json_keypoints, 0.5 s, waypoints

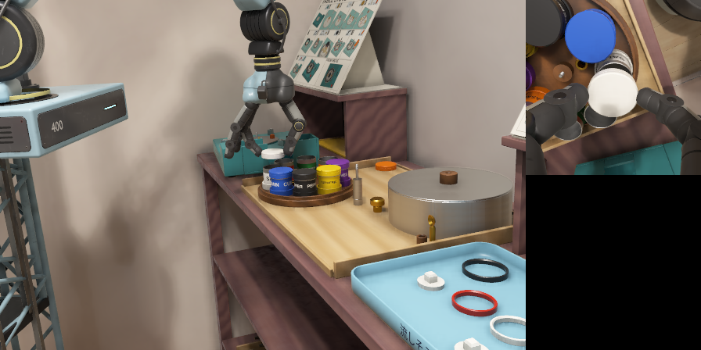R 465 340 121, -1 0 -100, -100 2 1, 47, tips 0 -37 175, 30 95 176, 0 34 177, -30 95 176. Camera 700 -925 402, -20 95 -26, 98 18 -7
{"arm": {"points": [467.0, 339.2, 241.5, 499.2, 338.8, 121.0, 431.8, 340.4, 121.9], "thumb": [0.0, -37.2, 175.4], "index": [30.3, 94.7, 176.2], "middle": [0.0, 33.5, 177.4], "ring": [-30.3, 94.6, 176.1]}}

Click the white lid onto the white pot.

{"arm": {"points": [464.1, 338.0, 231.6, 489.1, 338.7, 111.3, 436.3, 338.1, 112.0], "thumb": [0.0, -26.7, 173.3], "index": [30.3, 94.3, 176.4], "middle": [0.0, 18.4, 173.6], "ring": [-30.3, 94.2, 176.2]}}
